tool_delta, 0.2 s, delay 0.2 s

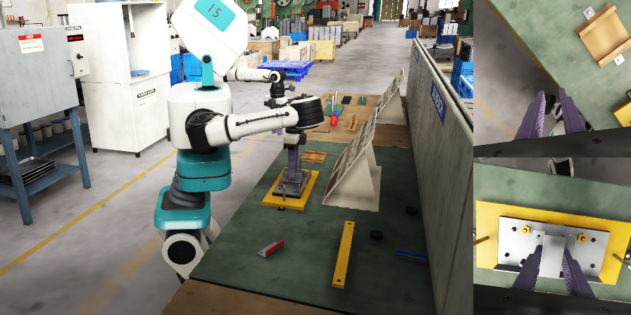R 197 601 1370, 0 100 0, 35 0 94, 36. L 172 551 1744, 0 100 0, 64 0 -77, 26. Base. Camera 668, -1 36 93, 100 3 0

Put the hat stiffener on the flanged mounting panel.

R501500510500500500490 L500500500 B500500500
